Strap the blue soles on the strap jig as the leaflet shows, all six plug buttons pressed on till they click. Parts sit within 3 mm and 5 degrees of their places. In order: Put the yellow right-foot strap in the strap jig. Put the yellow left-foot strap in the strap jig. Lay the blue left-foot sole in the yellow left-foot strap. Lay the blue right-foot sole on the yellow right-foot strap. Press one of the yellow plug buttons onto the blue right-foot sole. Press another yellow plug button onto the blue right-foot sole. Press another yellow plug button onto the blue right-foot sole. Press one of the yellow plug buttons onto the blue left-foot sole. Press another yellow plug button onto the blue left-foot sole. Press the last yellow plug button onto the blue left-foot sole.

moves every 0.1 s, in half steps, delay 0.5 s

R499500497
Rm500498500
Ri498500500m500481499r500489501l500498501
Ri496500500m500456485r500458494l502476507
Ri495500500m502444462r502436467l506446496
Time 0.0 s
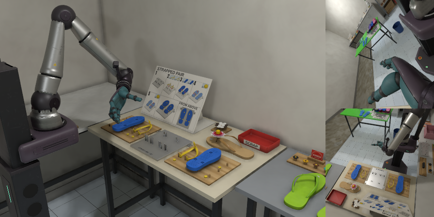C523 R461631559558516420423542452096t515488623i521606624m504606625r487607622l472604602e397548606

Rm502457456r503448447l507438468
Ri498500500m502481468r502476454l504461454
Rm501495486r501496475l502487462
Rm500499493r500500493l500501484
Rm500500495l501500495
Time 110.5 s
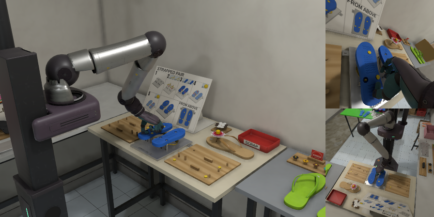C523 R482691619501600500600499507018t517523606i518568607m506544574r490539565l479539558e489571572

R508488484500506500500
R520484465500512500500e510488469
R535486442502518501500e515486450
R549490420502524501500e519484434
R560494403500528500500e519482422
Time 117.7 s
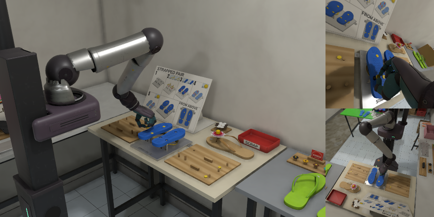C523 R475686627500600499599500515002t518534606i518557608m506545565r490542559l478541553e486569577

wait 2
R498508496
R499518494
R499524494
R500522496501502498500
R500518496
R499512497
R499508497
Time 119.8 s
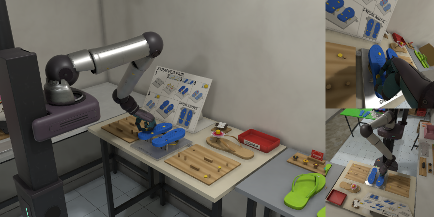C523 R475691627501600500599499514002t518534606i519557607m506545565r490542559l478541553e486573578

R498502499i500497499m500499501r500499501l501499501
R498504499m500499502
R498506499r500499502
R499506497l500500501
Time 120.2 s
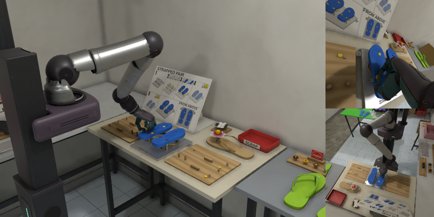C523 R475691627500600500599499514002t517533607i519556607m506545565r490542558l478541553e486572578

hold
hold
hold
hold
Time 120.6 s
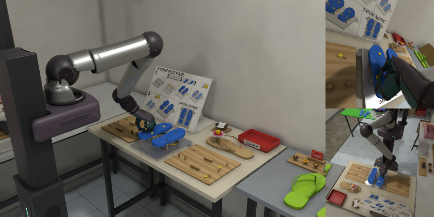C523 R475691627501600500599499514001t517534607i519556608m506544567r490541559l479540554e486572578

Rr500500499l501500499
Rt501503498i501496498m500501499r500501499
Rr500501498
Rl500500499
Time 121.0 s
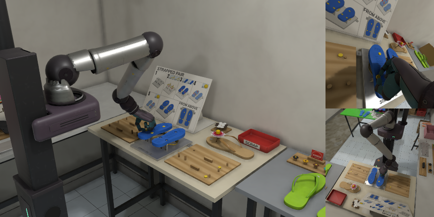C523 R475691627501600500599499514001t517534607i519556607m506544567r490541560l478541555e486573578

Rt500503499m500500499
hold
R497504498
R497506498
R497508498
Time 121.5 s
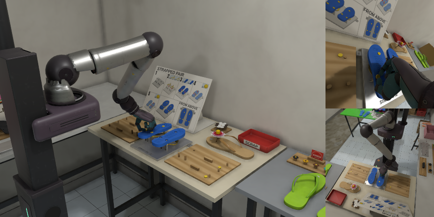C523 R475691627501600500599499514002t517534606i519556607m506544566r490542559l479541554e486573578

R497512498
R495514497
R496516495
hold
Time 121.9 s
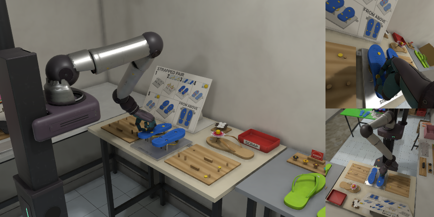C523 R475691627501600500599499514002t517534606i519557607m506544566r490542558l478541553e486573578

hold
hold
hold
R497504498
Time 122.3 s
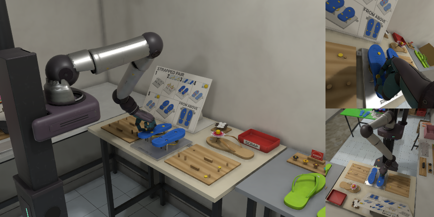C523 R475692627501600501599499514002t517534606i519557607m506544565r490542558l478541553e486573579

R498498499i500496500
Rt500501500i500499500
R498498499t500499500i500501500
Rt500497500i500504499
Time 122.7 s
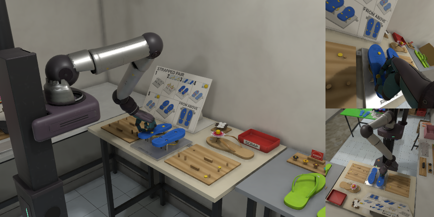C523 R475692627501600501599499514002t517534606i519557606m506544565r490542558l478541553e486573579

Rt500494500i500506499
Rt500492500i499509500m500499504r500500502l500500502
Ri499507501m500500506l500500503
Rt501495501m500500506r500497504l500499503
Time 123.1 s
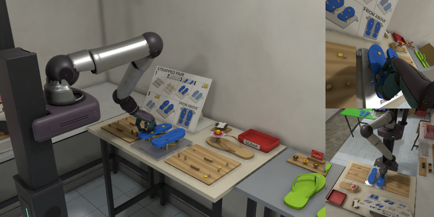C523 R475692627500600500599499514002t517534606i519557607m506544565r490542558l478541553e486573579

Ri499501501m500500505r500498504l500500503
R499496497i499501501r500499505l501499504
R499492497t500502500i500498500l501499502
Rt500504499i500497499m500500497r500501499l501500499e504498493
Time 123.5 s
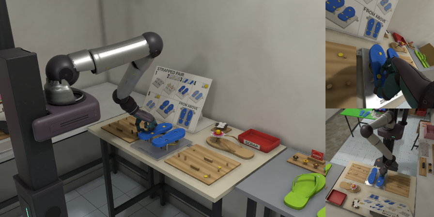C523 R475692627500600500599500514012t517528606i518565606m506544567r490542559l478541554e486573579

Rr500500497
Rt500501500i500501500m500500501r500500501l500500501
R498498499i500502501m500500502r500500502l500500502
Rt500499501r500500502
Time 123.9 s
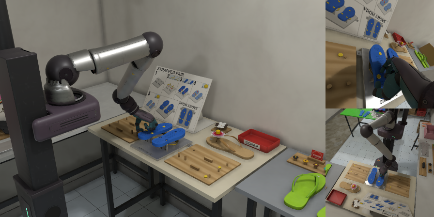C523 R475691627500600500599500514016t517525607i517567607m506543573r490540565l479539559e486573579

Rm500500502r500500501l500500501
R505496492
R518490483500504500500m500500501
R540486464500510500500
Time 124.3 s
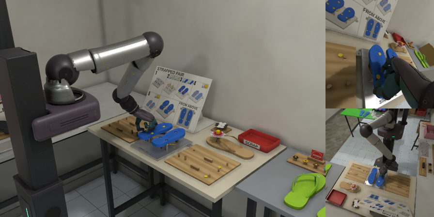C523 R475691627500600500599500514012t517528606i518566607m506543573r490540565l478539559e486573578

R564486444500516500500
R588488426500522500500e525476428
R601492413500526500500e527476413
R608494405500528500500e525478409
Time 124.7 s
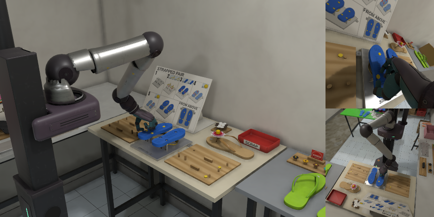C523 R475691627500600500599500514013t517527607i518566608m506543574r490540566l478539559e486572578

R612496403500528500500e519478415
R611498405500528500500e515480421
R611498405500528500500e512484422
R611498405500528500500e509488427
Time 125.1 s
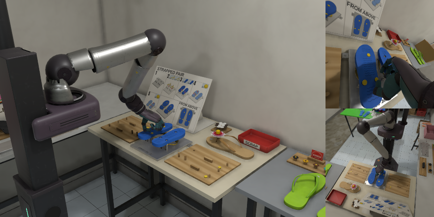C523 R485689618500600500600500505013t517527607i518566608m506543574r490540566l478539559e489569571

R612498403500528500500e506490431
R612498403498528499500e504492434
R611498405500528500500
R611500405500528500500
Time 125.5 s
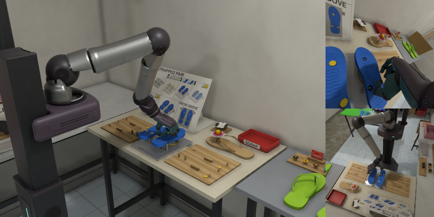C523 R505688602500600500599500488013t517527607i518566608m506543574r490540566l478539559e493565554

R611502405501528498500
R610506406499528497500e505520456
R607514407498528499500
R599524416500526500500
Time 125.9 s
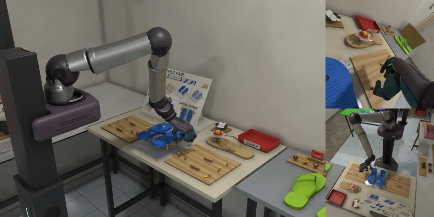C523 R523688587500600500596500473013t517527607i518566608m506543574r490540566l478539559e494563543

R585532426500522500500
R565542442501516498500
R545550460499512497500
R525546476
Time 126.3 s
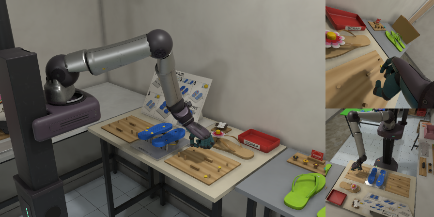C523 R541689572500600500591500458013t517527607i518566608m506543574r490540566l478539559e494565535

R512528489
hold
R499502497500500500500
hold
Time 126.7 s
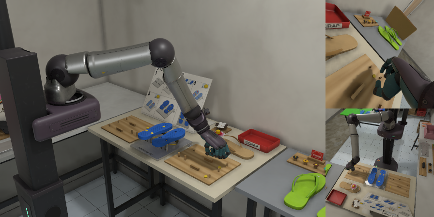C523 R553695563500600500586500449013t517527607i518566608m506543574r490540566l478539559e495570533

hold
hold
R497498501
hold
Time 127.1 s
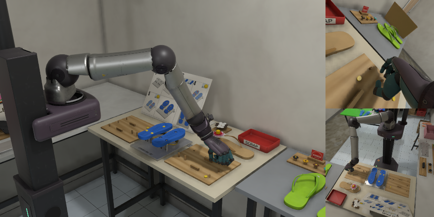C523 R555700560500600500585499448013t517527607i518567608m506543574r490540566l478539559e496576533

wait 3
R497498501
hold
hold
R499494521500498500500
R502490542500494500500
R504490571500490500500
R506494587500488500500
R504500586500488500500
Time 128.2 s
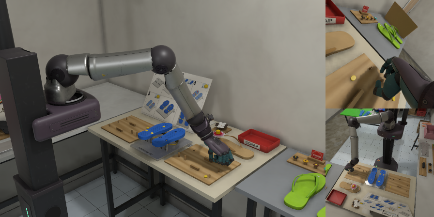C523 R555700560500600500585500448013t517527607i518567608m506543574r490540566l478539559e496576533

R505504567500490500500
R502504542
hold
hold
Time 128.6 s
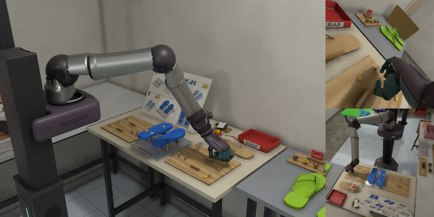C523 R556699569500600500587500451013t517527607i518567608m506543574r490540566l478539559e496577538

hold
hold
hold
hold
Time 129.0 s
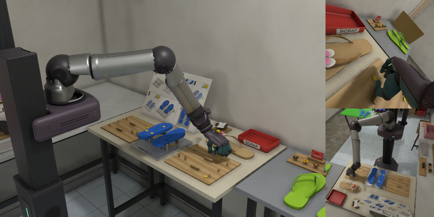C523 R557699578500600499589500455013t517527607i518567608m506543574r490540566l478539559e496579543

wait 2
R498512499501500498500
R499526497e505528496
R498534496e501534498
R498532496
R498520499
hold
R497504501
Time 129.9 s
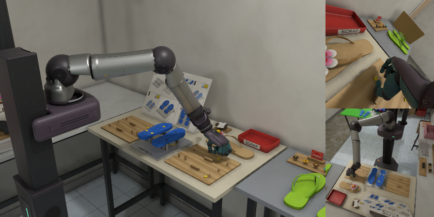C523 R557700578500600500589500455013t517527607i518567608m506543574r490540566l478539559e496581543

hold
Rt500505500i500495500
hold
R498498499i500495500
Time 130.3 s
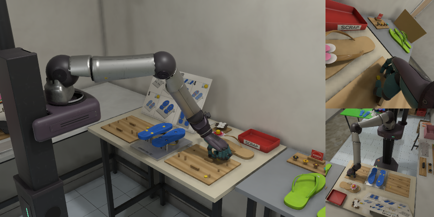C523 R557705578500600500589500455013t517527607i518567608m506543574r490540566l478539559e497584543

Ri501495500
Rt500501500i501495500
Rt500502500i501495500
Rt500503500i500495500
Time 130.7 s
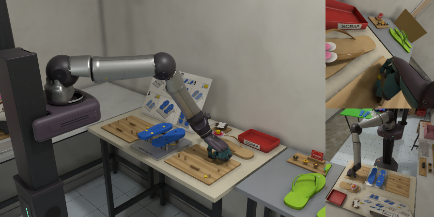C523 R557705578500600500589500455010t517529607i518564608m506543574r490540566l478539559e497585544

Rt500500499i500499499
Rt500502498i500497498m500500498r500500498l501500498
Rt501502498m500500497r500500497
Rt501504499i501497499m500500497l501500497
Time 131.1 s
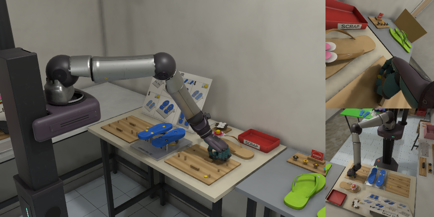C523 R557705578500600500589500455004t517532607i518559608m506543574r490540566l478539559e497585544

Rm500500497r500500497
Rm500500497r500500497l500500498
Rm500500497l500500498
Ri500496498m500500497r500501497l500500498
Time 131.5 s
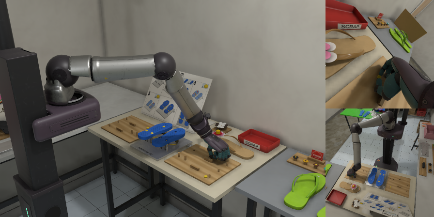C523 R557705578500600500589500455002t517533606i518557607m506543573r490540564l479539558e497585544

hold
Rm500501498l500501498
R497486501
R496462502500498500500m500501498r500501499
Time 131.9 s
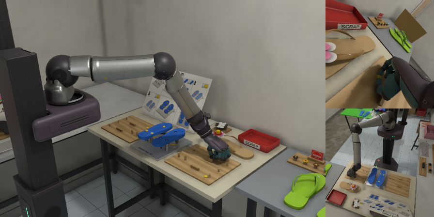C523 R557705578500600500589500455002t518534606i519557608m506543569r490540561l479540555e497585543

R485432512500496500500
R468408527500494500500
R448404548500490500500
R429416566500484500500
